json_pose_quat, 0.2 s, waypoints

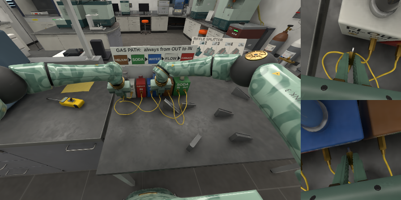R 616 -103 63, 31 -2 -95, -1 -100 2, 11. L 599 118 73, 31 -1 -95, -1 -100 1, 11. Base. Camera 141 -7 493, 70 -6 -71, -8 -100 0
{"right": {"position": [0.616, -0.103, 0.063], "rotation": [0.009, 0.988, -0.001, 0.156], "gripper": 0.011}, "left": {"position": [0.599, 0.118, 0.073], "rotation": [0.003, 0.988, -0.004, 0.156], "gripper": 0.011}, "base": [0.000, 0.000, 0.000]}

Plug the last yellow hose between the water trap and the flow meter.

{"right": {"position": [0.619, -0.103, 0.059], "rotation": [0.009, 0.988, -0.002, 0.157], "gripper": 0.000}, "left": {"gripper": 0.000}}
